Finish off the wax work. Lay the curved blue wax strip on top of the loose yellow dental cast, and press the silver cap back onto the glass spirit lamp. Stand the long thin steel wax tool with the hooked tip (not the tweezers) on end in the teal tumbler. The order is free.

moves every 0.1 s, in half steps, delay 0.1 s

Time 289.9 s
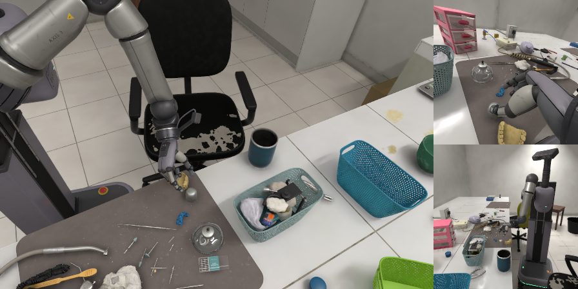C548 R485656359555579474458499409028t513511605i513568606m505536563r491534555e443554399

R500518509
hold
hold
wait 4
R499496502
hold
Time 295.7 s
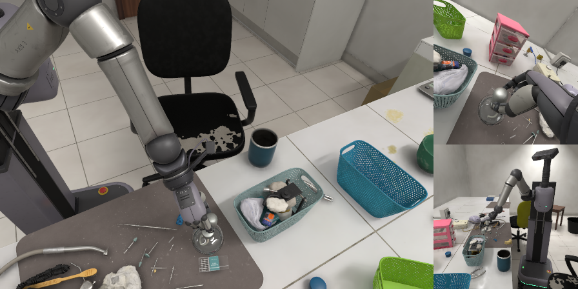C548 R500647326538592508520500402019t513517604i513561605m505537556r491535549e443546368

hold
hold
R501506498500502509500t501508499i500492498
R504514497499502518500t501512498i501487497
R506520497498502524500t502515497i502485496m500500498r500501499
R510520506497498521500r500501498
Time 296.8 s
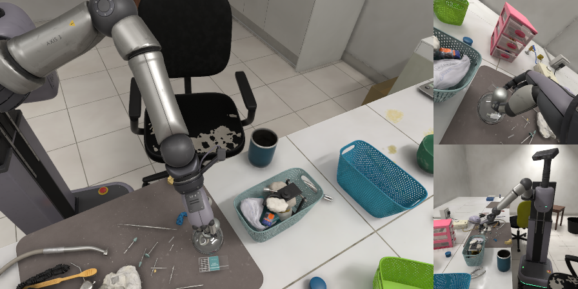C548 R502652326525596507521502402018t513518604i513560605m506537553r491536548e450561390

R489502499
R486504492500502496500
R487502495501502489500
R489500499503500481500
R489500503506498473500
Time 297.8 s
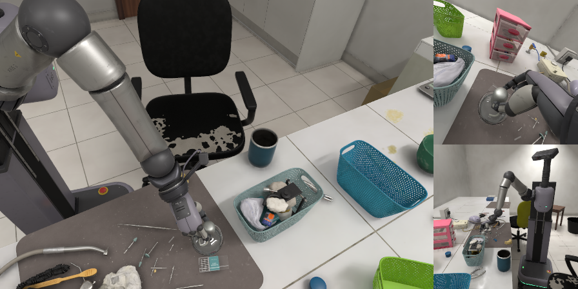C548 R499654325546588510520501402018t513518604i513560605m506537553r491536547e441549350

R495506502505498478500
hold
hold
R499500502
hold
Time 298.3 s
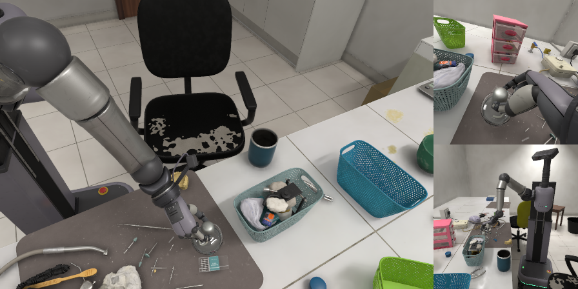C548 R499655325557581513521501402018t513518604i513560605m506537553r491536547e438553339

hold
hold
hold
R498500503
hold
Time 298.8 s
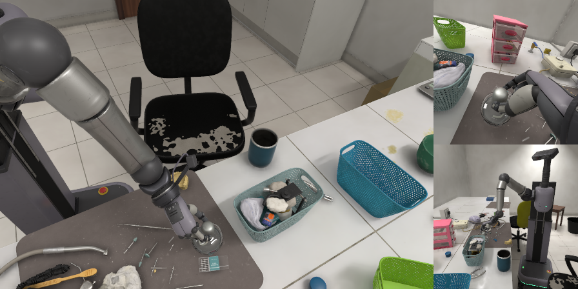C548 R499655325557581514521501402018t513518604i513560605m506537553r491536547e438553339

hold
hold
hold
hold
hold
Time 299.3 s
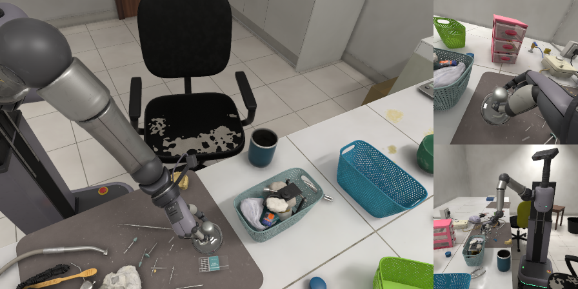C548 R499655325557581513521501402018t513518604i513560605m506537553r491536547e438553339

hold
hold
R499500502t500511498i501489498
Rt500504499i500496499
Rt500499500i500501500
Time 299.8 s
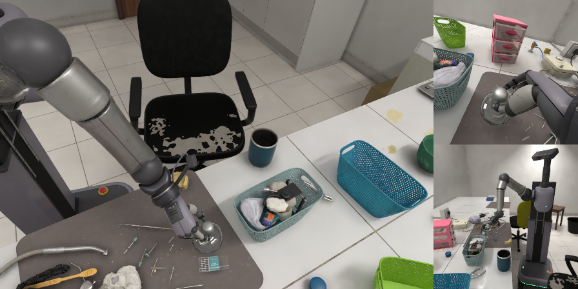C548 R498656325557581513521501402018t513518604i513560605m506537553r491536547e438553339

Rt500498500i500502500
Rt500497500i500503500
Rt500497500
hold
Ri500501500m500499504r500499504
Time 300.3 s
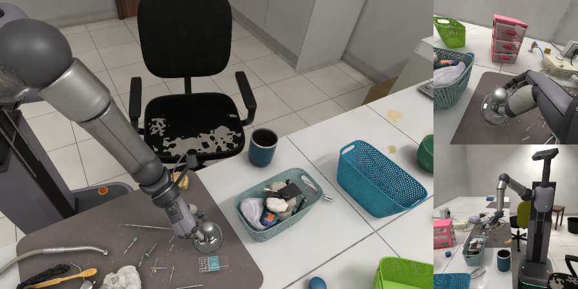C548 R499656325557581514521501402023t513514604i513563605m506537553r491536547e438553339

R499494502i500501500m500500505
R499482502i500501500m500500505r500499505
R500466504m500500505r500499504
R500462504m500500504r500499504
R499464506
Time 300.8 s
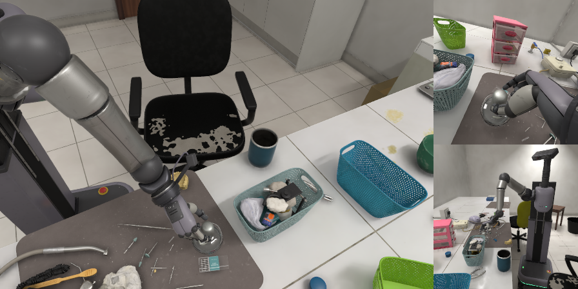C548 R499654325557581514521501402025t513513604i513565605m506537559r492534553e437552339

R500476504
Rm500500501
hold
Rt500504500i500496500
Rt500505500
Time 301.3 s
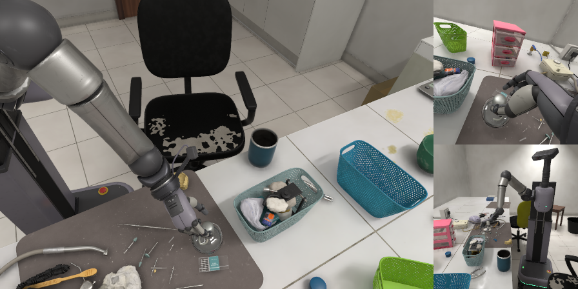C548 R499649326557581514521501402025t513513604i513565605m506537562r492534555e436548341

Rt500505500i500495500
Rt500505500i500496500
Rt500504500i500496500
Rt500504500i500496500
Rt500504500i500496500
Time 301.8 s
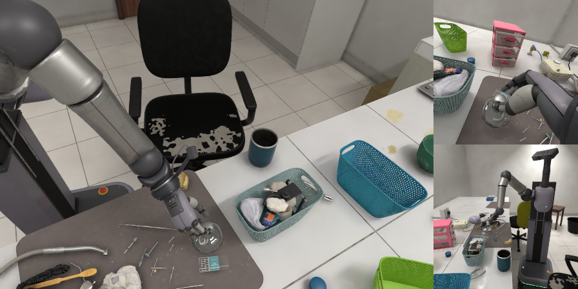C548 R499649326557581513521501402015t513520605i513558605m506537562r492534555e436548342

Rt499504500i500496500
Rt499504500i500496500
Rt499504500i500496500
Rt500505500i500495500
Rt500505500i500495500
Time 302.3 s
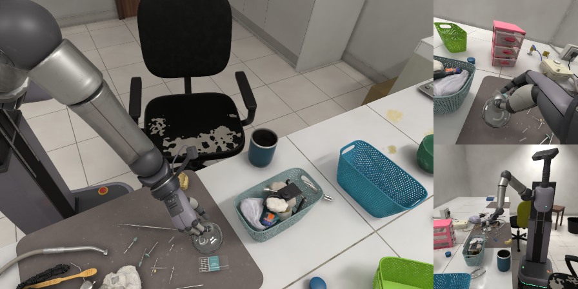C548 R499649326557581513521501402006t512526605i513552605m506537562r492534555e436548342

Rt500505500i500495500
Rt500505500i500495500
Rt500505500i501495500
Rt500505500i501495500
Rt500502499i500497499
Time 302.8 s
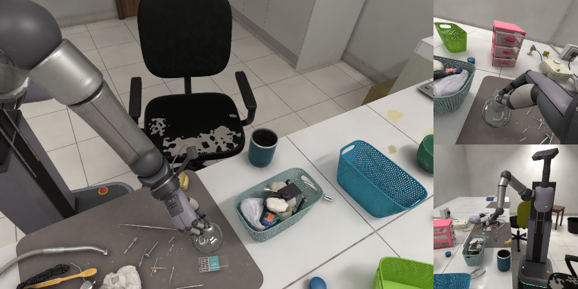C548 R499649326557581514521501402000t512533605i514545606m506537562r492534555e436548342

Rt501507497i501492497m500500499r500500499
Rt501513495i502487495m500500497r500500497
Rt501506499i501496499
Rt501506499i500499500m500500497
Rt501505499i500501500m500500499
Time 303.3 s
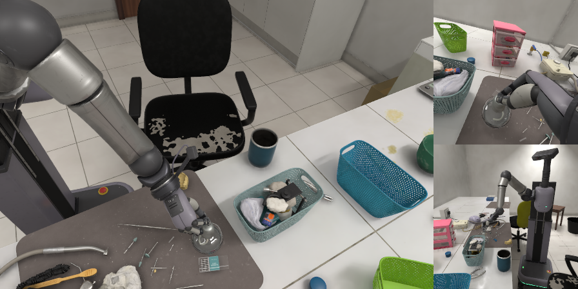C548 R499649326557581514521501402000t512533605i514541605m506537560r492534553e436548342

Rt501506498i501498499
Rt501506498i501496499
Rt500504499i500499500
R499500502m500500501r500500501
R499504502t501506498i501496499
R499508502i501496498m500500499r500501500
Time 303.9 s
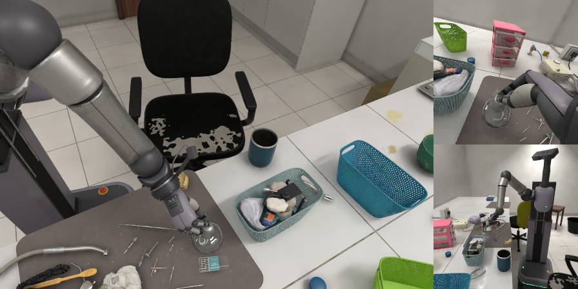C548 R499649326557581513521501402000t512534605i514543606m506537559r492534553e436548342

R499510502r500501499
R497512501r500501498
R497514501m500500499
R497516501t501508497i501492497
Ri501491497
